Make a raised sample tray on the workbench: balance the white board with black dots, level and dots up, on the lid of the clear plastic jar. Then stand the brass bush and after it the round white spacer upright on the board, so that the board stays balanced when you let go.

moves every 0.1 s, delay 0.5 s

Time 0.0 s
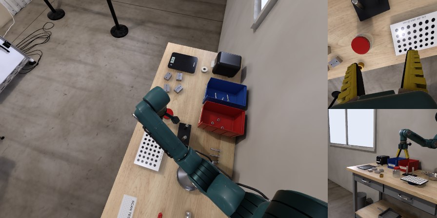C569 R497654297500600500470500405092e535619237

hold
B500505500
B500516500
B500531500
B500545500
B500553501
B499556501
B499553500
B500545500
B500533500
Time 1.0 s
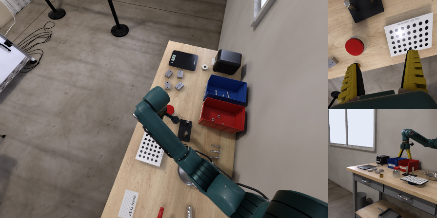C569 R495658293500600500471500404092e533623233

B500518500
hold
hold
hold
hold
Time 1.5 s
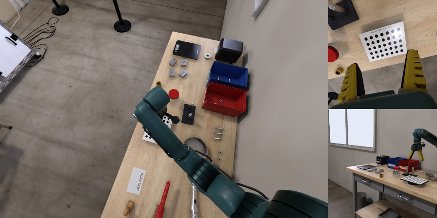C569 R498653291500600500471500404092e537618231

hold
hold
R489501501501500504460
R477502502501499510460
R462503502502499516460
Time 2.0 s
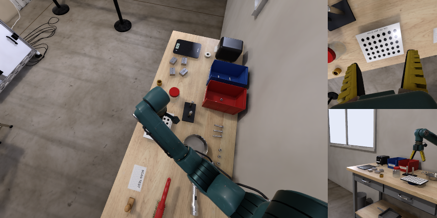C569 R495654297500600500472500404092e534619238

R451503500502499521460
R446503497501500524464
R446502495499502526500
R446502491497504527500
R447502487496505527500
R451502484494506527500
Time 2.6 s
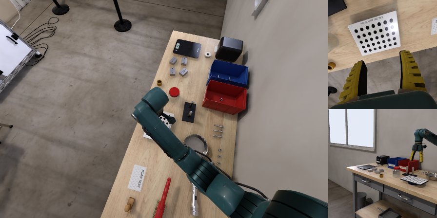C569 R482655298483598502473497404060e533619237

R454501483492508527500
R458501481490510526500
R463502480489511525500
R468502481488511524500
R472501482487512523500
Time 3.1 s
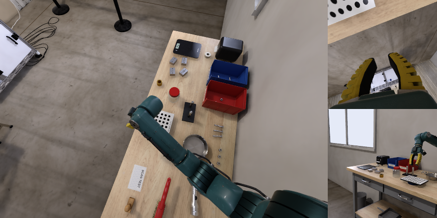C569 R453657293440580500472479406031e535622234

R477501483486514521500
R482501484485515520500
R486502486485516519500
R491503489485516518500
R495503491484517517500
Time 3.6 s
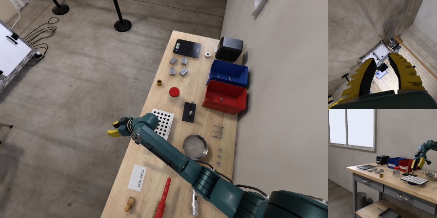C569 R432657283411546502472448419031e539626229

R499503493484518515500
R503503495484518514500
R507503498484519513500
R511504501485520512500e499495498
R515506502485521511500e500500498
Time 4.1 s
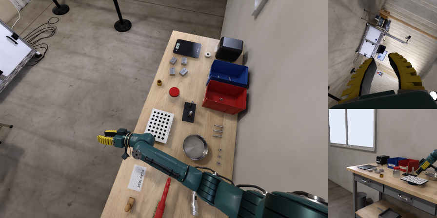C569 R424658276403516520476419446031e543628226

R519508504486522509500e500501498
R523508505486523508500
R528510506487524507500
R532511506488525505500
R536512504489525504500
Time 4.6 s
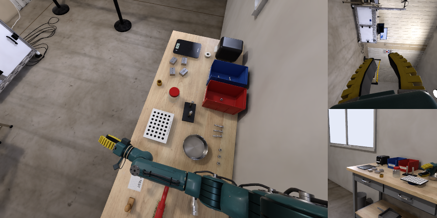C569 R427660274414504551485403481031e543624225

R539514502490526503500
R543516500492527502500
R544517498494528500500
R547521493495528498500
R546523489497528497500
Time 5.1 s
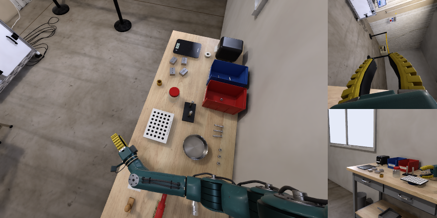C569 R442666277444511582496401511031e543624224

R544526486499527496500
R539526484500525495500
R529522485501521495500
R518516488501515496500
R508508494501508498500
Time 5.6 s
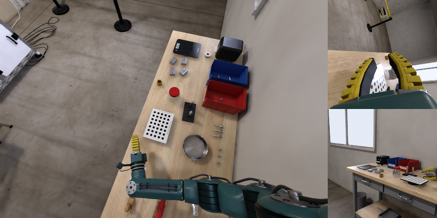C569 R467676275489523597506403523031e538625223

R503503499500503499500
hold
R499500501
hold
hold
